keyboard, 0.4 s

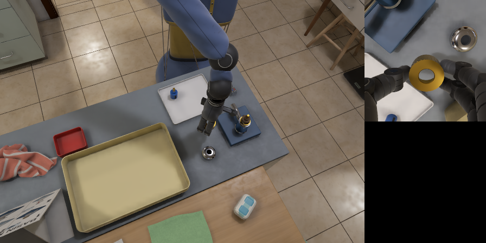R 145 962 450, 0 100 0, -45 0 -89, 41, tips 0 -32 176, 15 32 178, -15 31 178. Camera 1872, 3 90 42, 100 -4 0

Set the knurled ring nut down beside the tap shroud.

> a38 f67 s4 e1 x15
